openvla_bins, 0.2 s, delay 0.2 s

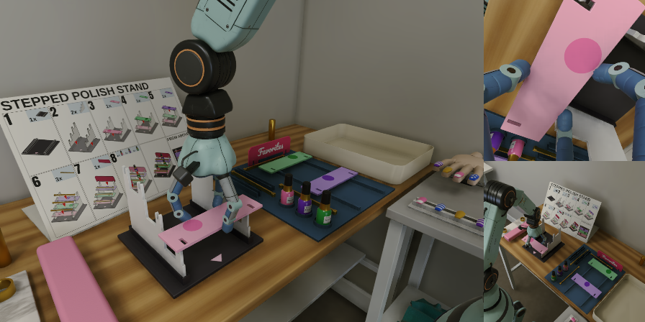R -57 93 535, -1 92 39, -70 -29 66, 67, tips 0 -46 146, 33 21 146, -34 20 146. Base. Camera 393, 1 -92 -40

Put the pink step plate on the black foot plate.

124 129 131 128 129 126 93 128 128 128 128 128 128 128 128 128 128 128 128
